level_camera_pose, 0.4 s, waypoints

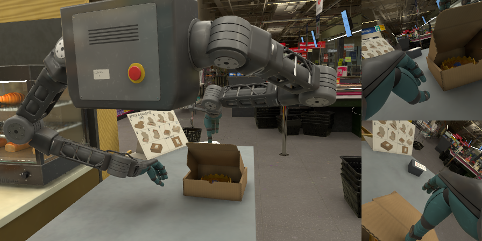R 113 284 1219, 2 99 17, 11 -17 98, 96, tips 15 -13 123, 21 106 124, 4 106 126, -12 106 122. L -88 437 1144, 52 82 25, -25 42 -87, 21, tips 15 -29 124, 21 -65 125, 4 -65 125, -12 -65 122. Base. Camera 1344, -1 17 99, 100 4 0
R528571555502599517511483598096t500500500i500500500m500500500r500500500 L478609536552582525475542413021t500500500i500500500m500500500r500500500 B500500500

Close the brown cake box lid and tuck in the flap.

Rt500499500 L477614533542588523449544426021r500499500
